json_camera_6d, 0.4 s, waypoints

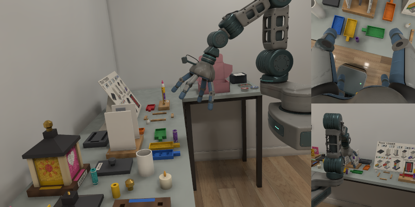R 155 -26 1026, -38 91 18, 53 5 84, 160, tips 0 -93 157, 93 0 158, 0 93 158, -93 0 158. Base. Camera 431, -11 -96 -25
{"arm": {"position": [0.155, -0.026, 1.026], "rotation": [-0.757, -0.414, 0.505, 0.534, 0.055, 0.844], "gripper": 0.160, "thumb": [0.000, -0.093, 0.157], "index": [0.093, 0.000, 0.158], "middle": [0.000, 0.093, 0.158], "ring": [-0.093, 0.000, 0.158]}, "base": [0.000, 0.000, 0.000]}

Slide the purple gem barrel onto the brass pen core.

{"arm": {"position": [0.161, -0.023, 1.007], "rotation": [-0.753, -0.416, 0.509, 0.529, 0.077, 0.845], "gripper": 0.160, "thumb": [0.000, -0.093, 0.158], "index": [0.093, 0.000, 0.158], "middle": [0.000, 0.093, 0.158], "ring": [-0.093, 0.000, 0.158]}, "base": [0.000, 0.000, 0.000]}
